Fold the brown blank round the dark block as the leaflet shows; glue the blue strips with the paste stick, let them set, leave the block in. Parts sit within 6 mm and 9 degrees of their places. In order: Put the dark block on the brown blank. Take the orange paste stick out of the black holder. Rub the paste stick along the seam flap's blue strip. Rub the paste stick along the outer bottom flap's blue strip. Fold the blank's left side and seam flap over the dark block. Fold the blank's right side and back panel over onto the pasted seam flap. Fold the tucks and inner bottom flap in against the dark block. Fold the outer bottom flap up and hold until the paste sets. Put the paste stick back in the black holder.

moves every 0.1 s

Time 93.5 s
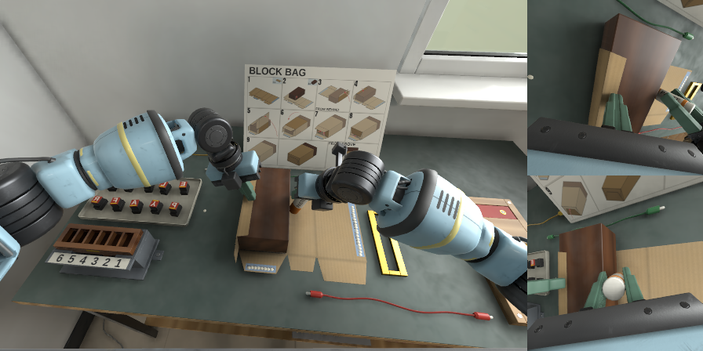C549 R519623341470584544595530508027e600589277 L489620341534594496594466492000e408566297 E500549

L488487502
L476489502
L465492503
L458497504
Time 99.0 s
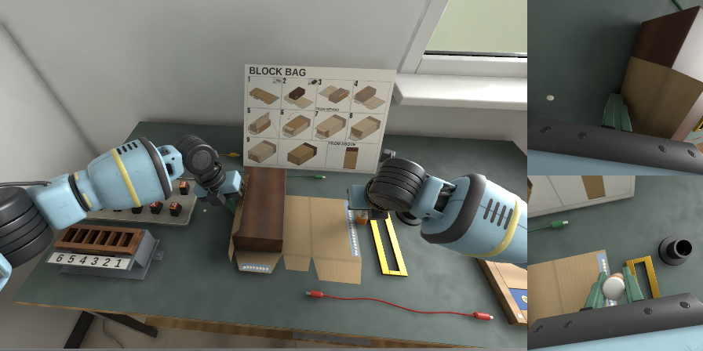C549 R560627336515590540599488490027e615581270 L478637342534594497594466492000e403574292 E500549

R493502500
R494501500
R495500500
R495498500500500502500
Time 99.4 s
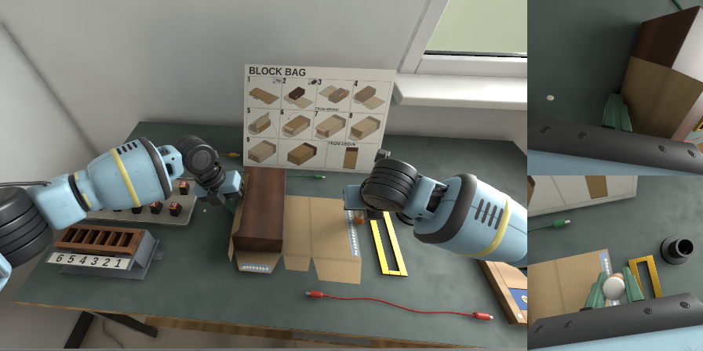C549 R558627336517590540599486490027e613582272 L478637342534594497594466492000e403574292 E500549

R495496500
R495493500501500504500
R496491500501500506500
R497489500501500509500
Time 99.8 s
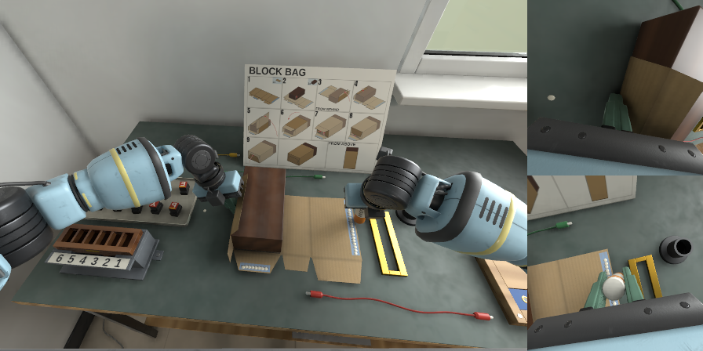C549 R558625336515590541599488489027e614581271 L478637342534594497594466492000e403574292 E500549

R499488500502499514500
R500486500502499519500
R499484500502500521500
R498483500503500521500e520489480
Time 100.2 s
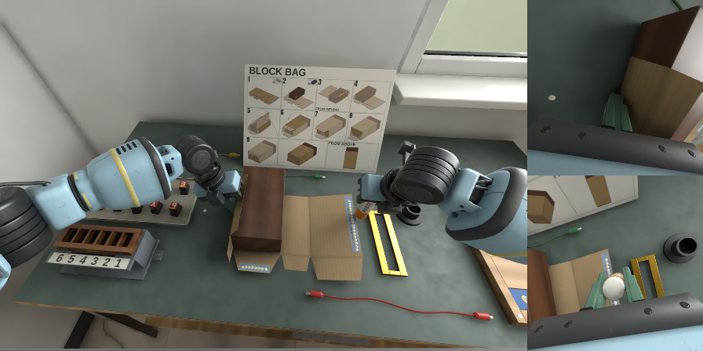C549 R560620336495591542599510489027e621578265 L477637342534594497594466492000e403574292 E500549

R495483500503500521500e518489480
R493484501503500521500e515492481
R490485501502499520500
R489487501502499521500
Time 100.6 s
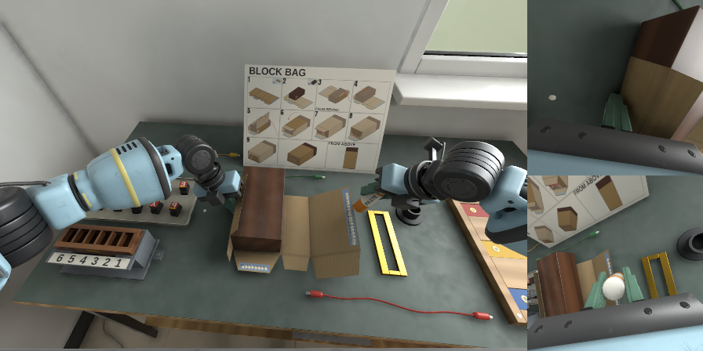C549 R559612337471584545592537490027e628574257 L477637342534594497594466492000e403574292 E500549

R487490502502500521500
R489491504503501520500
R488493506503500519500
R488495508502500518500
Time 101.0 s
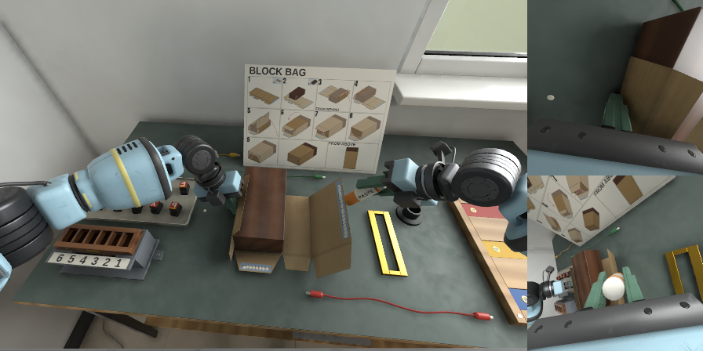C549 R554609338448571547578563492027e630575252 L478637342534594497594466492000e403574292 E500549

R488499511502500516500
R487502514502500513500
R486509516501500507500
R486515517
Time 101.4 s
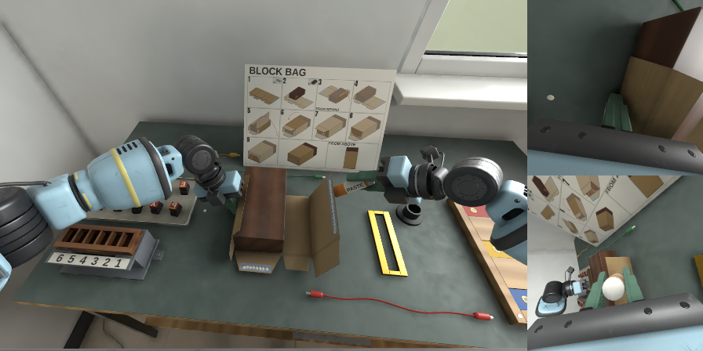C549 R548610343436559549565576493027e627580253 L478637342534594497594466492000e403574292 E500549

R489522516
R492525515
R495523511
R497518507
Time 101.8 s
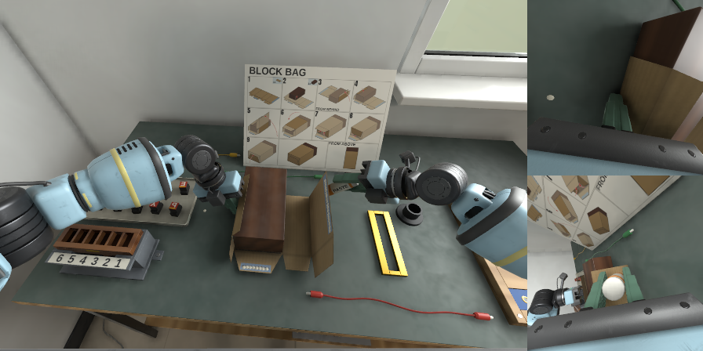C549 R544620349436559549565576493027e620587257 L478637342534594496594466492000e403574292 E500549

R499510503
hold
hold
hold
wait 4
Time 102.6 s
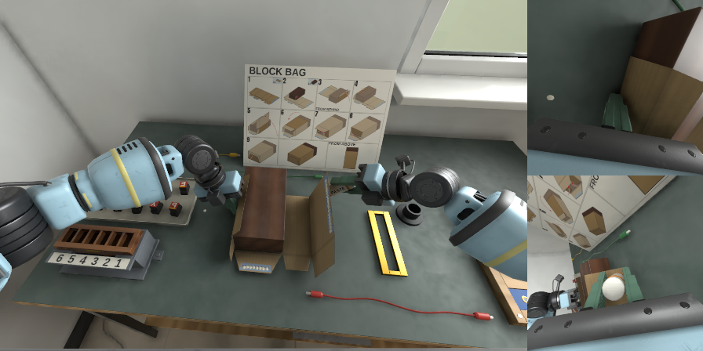C549 R544622350436559549565576493027e619588258 L478637342534594496594466492000e403574292 E500549

L492487501500500500540
L483473502500500500540
L478460501500500500540
L480455497500500500540
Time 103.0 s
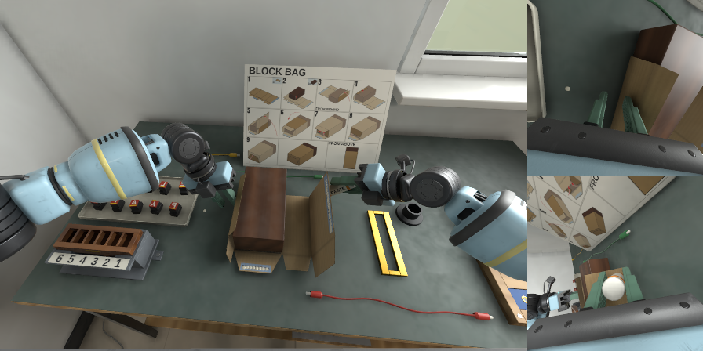C549 R544622350436559549565576493027e619588258 L472627342534594497594466491035e398570291 E500549

L486455495501500500531e481477498
L494461492502499501500
L505468488504499503500
L516477483506499504500
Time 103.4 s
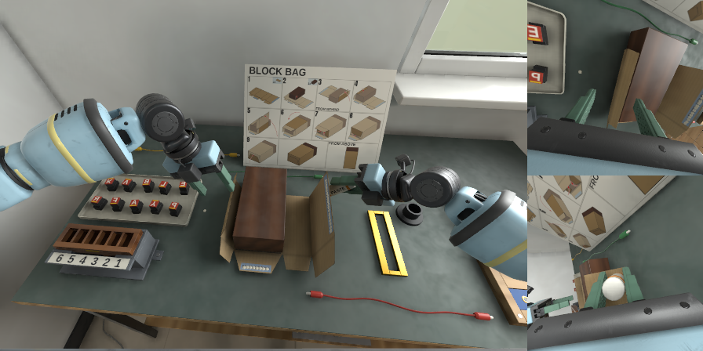C549 R544622350436559549565576493027e620588258 L470610339532595501594468491066e391561290 E500549

L528485478509498506500
L536491475511498507500
L540492473512498507500
L541492472512497507500
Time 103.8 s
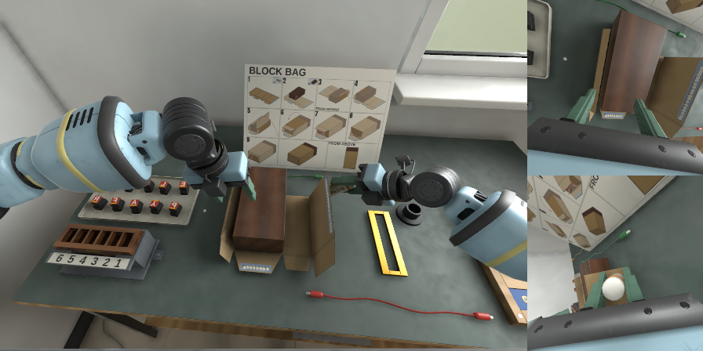C549 R544622350436559549565576493027e619588258 L484605328523596516597479490066e398558295 E500549

L541493474512498507500e541491518
Re502497500 L543494475511498507500e549490517
L544494477509498507500e556491515
R501499500 L546495478507499508500
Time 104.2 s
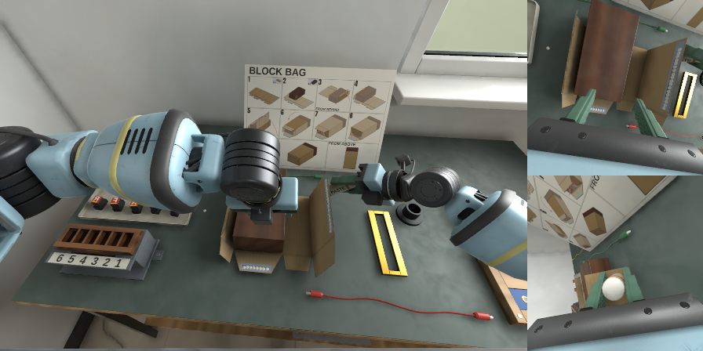C549 R544622350436559549565576493027e620587258 L502602318512594532599491491066e419555302 E500549

L546498481506500508500
L546498483505500508500
L544498485504500508500
R499500500500500501500 L540499486504500507500e555492492
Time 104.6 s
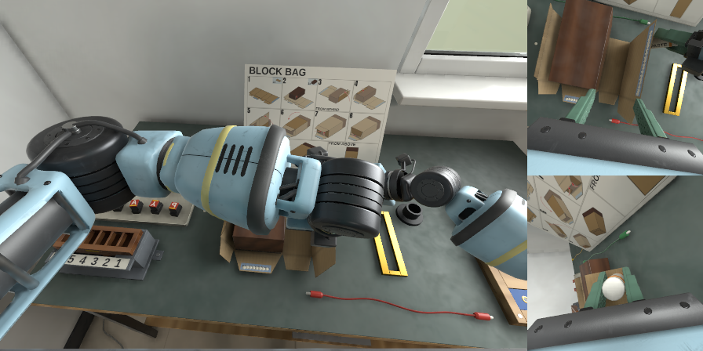C549 R544622350436559549565576493027e620587258 L522601310500592539600504491066e446552303 E500549

L533499489503500505500e543492491
L524499492502501504500
R500500500 L513500495
L504500498501500500500
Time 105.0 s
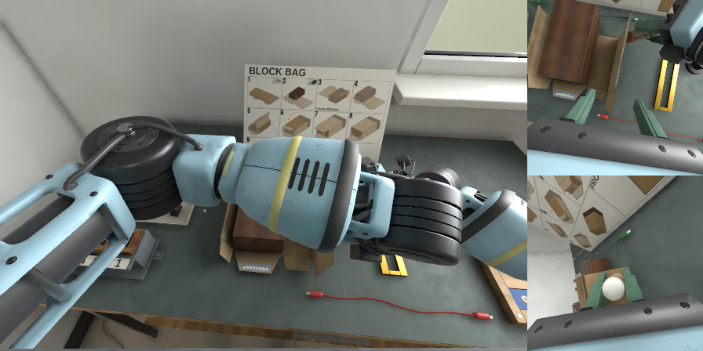C549 R544622350435559549564576493027e620587258 L533601306494590542599511491066e461550300 E500549

hold
hold
hold
L500511501
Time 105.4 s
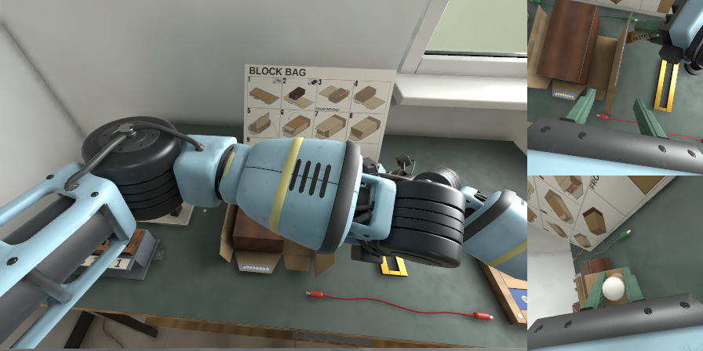C549 R544622350435559549564576493027e620587258 L533601306495590543599510491066e461550300 E500549

L500521503500501500500
L498527506
R500500500 L497526508
L497521508
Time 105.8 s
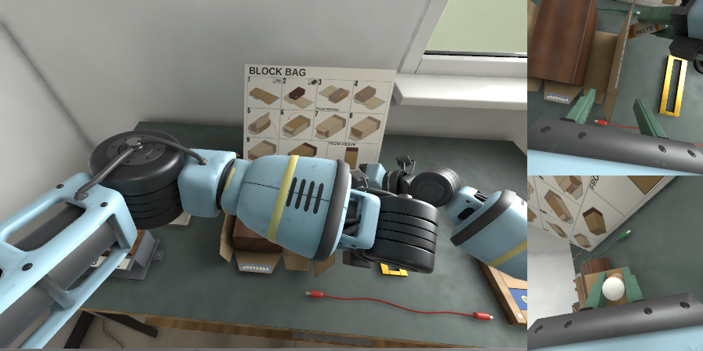C549 R544622350436559549564576493027e620587258 L532611308495590543599510490066e460556299 E500549

L497515507
L498508504
hold
hold
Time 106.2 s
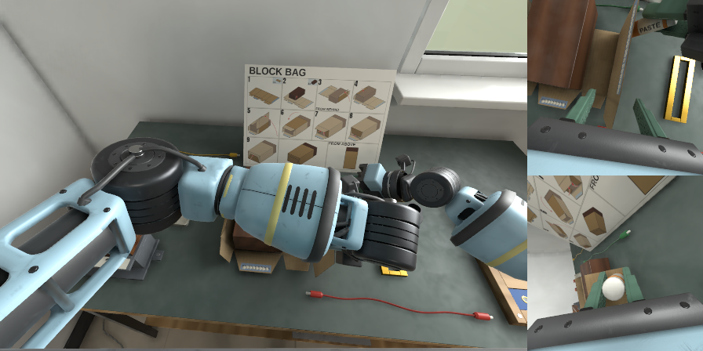C549 R544622350435559549564576493027e620587258 L531615310495590543599510490066e459558299 E500549

hold
L494500501500500500460
L489499502500499500460
L491499502500499500460e492496503
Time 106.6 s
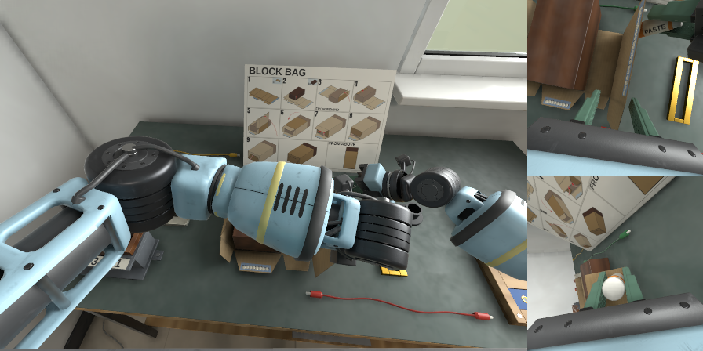C549 R544622350435559549564576493027e620587258 L529615311495590543599510491043e456558300 E500549

L497500501500500500460
L500500500500500500464
R501501499 L500499500
R502504497 L499495500
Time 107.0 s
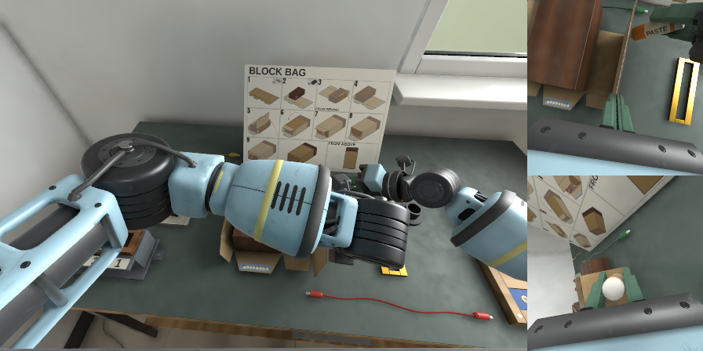C549 R544622350435559549564576493027e620587258 L528614311495590543599510491000e456557300 E500549

R503508494 L499490500
R500509490 L497485501
R497508487 L495482501
R492506484 L491480501
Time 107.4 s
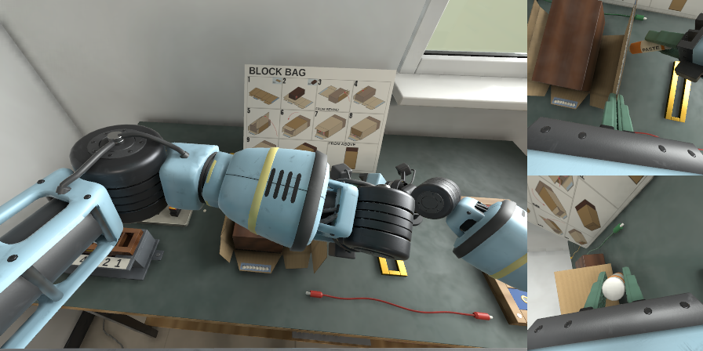C549 R544626345436559549564576493027e621588255 L527608311495590543599510491000e454554301 E500549

R488504484 L489481501
R483501485 L488484502
R479498487 L487487502
R476497491 L491492501
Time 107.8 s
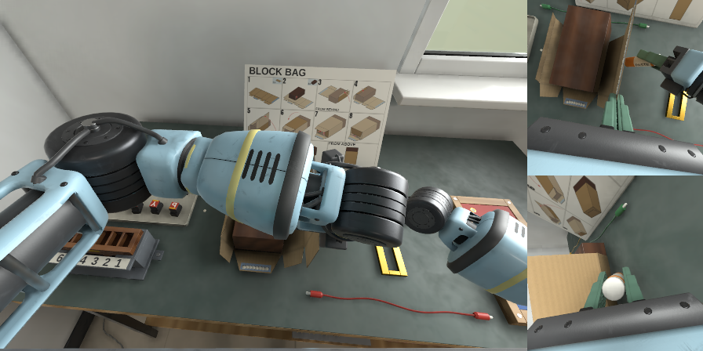C549 R536626339435559549564576493027e621590253 L522601312495590543599510491000e449551303 E500549

R477497495 L496497501
R486498498
R495498499
hold
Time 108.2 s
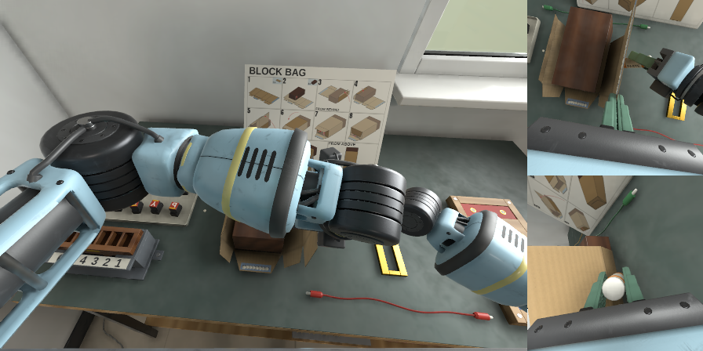C549 R531625338435559549564576493027e618593254 L521601312495590543599510491000e448551303 E500549

hold
L500500501500500501515
hold
hold
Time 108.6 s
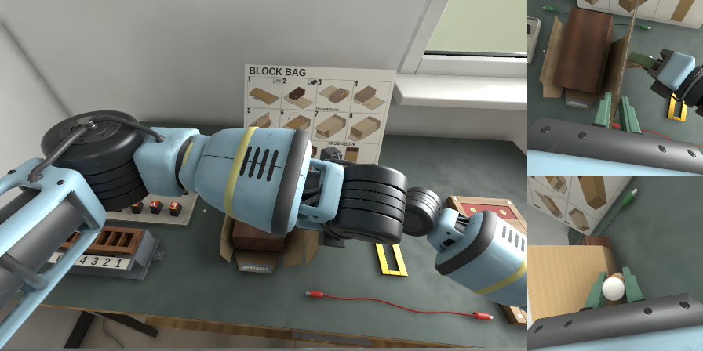C549 R531625338435559549564576493027e618593254 L521601312494590543599511491015e449550303 E500549

hold
R500500500 L500499498
L501490495e501491501
L503481491e504479501
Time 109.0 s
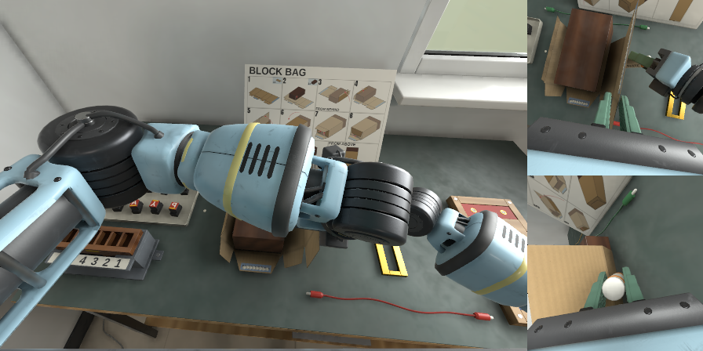C549 R531625338435559549564576493027e618593254 L522598310494590543599511491015e449549303 E500549

L504476489e505473500
L502476490499500499500e503478499
L495484495498500498500
L486494503496500497500
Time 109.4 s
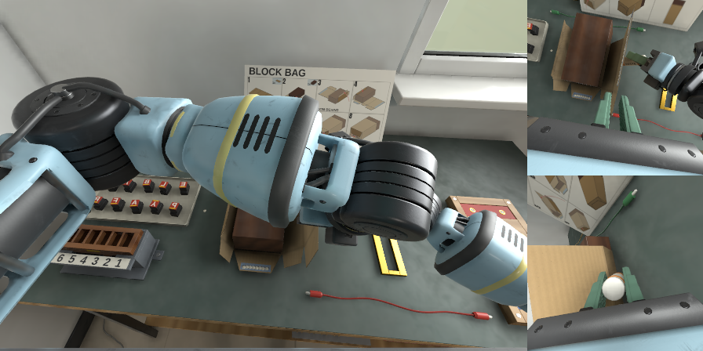C549 R531625338435559549564576493027e617593254 L521590307496591542599508491015e449541303 E500549

L475502512494500496500
L466507517493500494500
L459510520492500492500
L455512522491500491500
